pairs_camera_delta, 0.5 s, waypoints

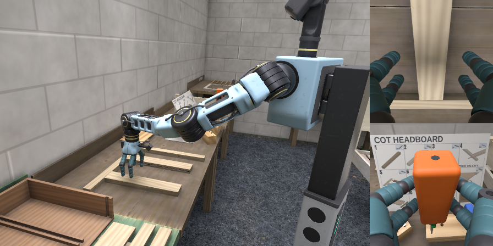R 231 -173 1599, -90 19 39, 33 -29 90, 34, tips 19 -22 128, 19 28 132, -19 28 132, -19 -22 129. L -226 198 1048, -5 95 31, -27 28 -92, 81, tips 19 48 131, 19 -49 131, -19 -48 131, -19 49 131. Base. Camera 1376, 4 -95 -31

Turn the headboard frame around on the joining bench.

R: position x=-16 y=+6 z=+43 rotation rx=+1.2 ry=+0.8 rz=+2.5 grip=-15 thumb thumb_x=-1 thumb_y=+37 thumb_z=-21 index index_x=-1 index_y=-57 index_z=-46 middle middle_x=-1 middle_y=-57 middle_z=-46 ring ring_x=-1 ring_y=+51 ring_z=-42 | L: position x=+0 y=+0 z=-1 rotation rx=+0.0 ry=+0.0 rz=-0.1 grip=-1 thumb thumb_x=+0 thumb_y=+0 thumb_z=+0 index index_x=+0 index_y=+0 index_z=+0 middle middle_x=+0 middle_y=+0 middle_z=+0 ring ring_x=+0 ring_y=+0 ring_z=+0 | base forward=+0 left=+0 turn_left=+0.0
